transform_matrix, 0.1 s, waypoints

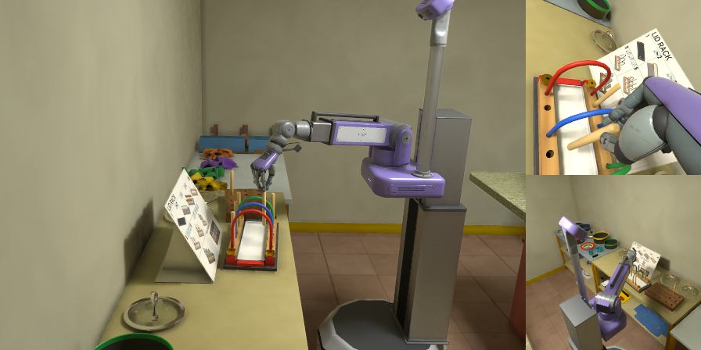R 600 347 1071, 0 -1 -100, 71 70 -1, 7, tips 15 37 122, 23 58 122, 6 59 123, -8 29 64, -17 31 56. Base. Camera 657 2103 1659, -3 -96 -29, -100 2 2
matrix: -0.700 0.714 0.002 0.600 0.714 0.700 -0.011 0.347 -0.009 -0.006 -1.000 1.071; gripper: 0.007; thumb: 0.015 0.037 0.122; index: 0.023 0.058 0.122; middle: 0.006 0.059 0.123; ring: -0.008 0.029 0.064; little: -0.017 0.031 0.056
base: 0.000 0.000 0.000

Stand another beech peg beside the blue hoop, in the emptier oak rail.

matrix: -0.700 0.714 -0.002 0.599 0.714 0.700 0.002 0.348 0.003 0.000 -1.000 1.052; gripper: 0.000; thumb: 0.015 0.044 0.119; index: 0.022 0.056 0.121; middle: 0.006 0.054 0.121; ring: -0.008 0.029 0.063; little: -0.016 0.030 0.058
